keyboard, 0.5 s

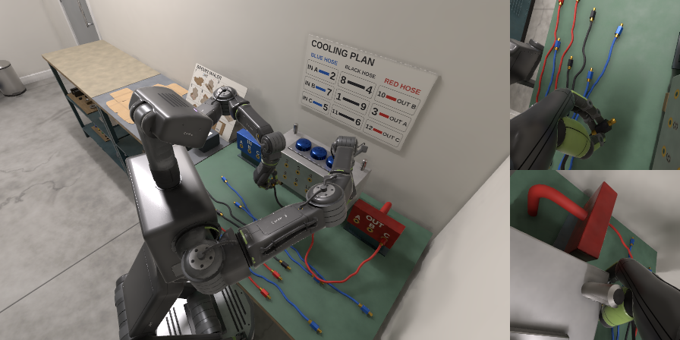R 316 776 649, -29 94 20, 47 32 -82, 8, tips 5 34 124, 22 55 126, 9 59 128, -10 43 56, -22 42 50. L 83 771 714, 52 85 8, 85 -53 6, 9, tips 15 -33 124, 24 -59 125, 7 -56 124, -10 -42 56, -22 -42 51. Base. Camera 922, 1 70 71, 100 -2 0

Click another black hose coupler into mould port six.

R> d3 w2 q2 x8 thumb -1 0 0 L> a1 s1 x9
